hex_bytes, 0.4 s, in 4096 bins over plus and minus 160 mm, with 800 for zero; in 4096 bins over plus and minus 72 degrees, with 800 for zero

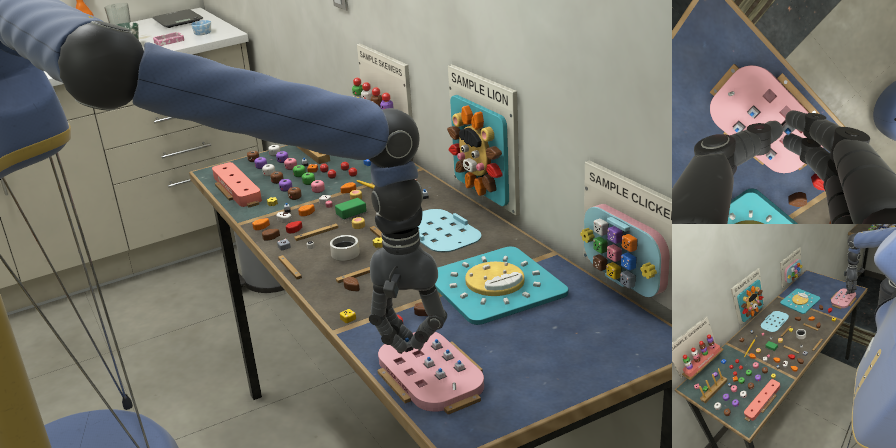R 28 845 1226, 0 100 1, -92 0 39, 1, tips 0 -13 176, 15 11 178, -15 10 178. Base. Camera 1735, -5 45 89, 99 11 0

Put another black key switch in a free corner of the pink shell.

9016EF8248018077CDFFF800800800800800800800800800800800800
